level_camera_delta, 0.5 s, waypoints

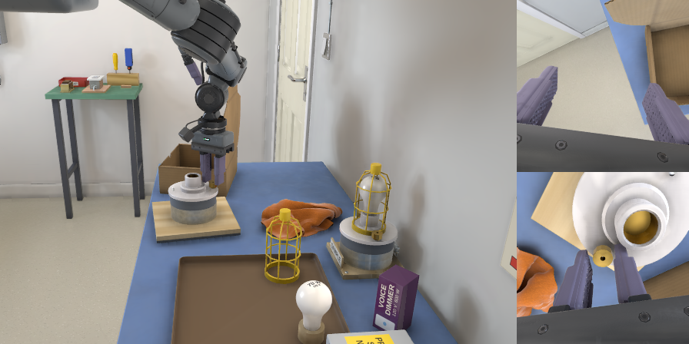R -102 431 1107, 1 100 0, -88 1 47, 27. L -160 241 1553, 42 90 13, -39 31 -87, 94. Base. Camera 549, 1 35 94, 100 -3 0

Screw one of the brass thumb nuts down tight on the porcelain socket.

R500502499499400501484 L500500500 B500500500
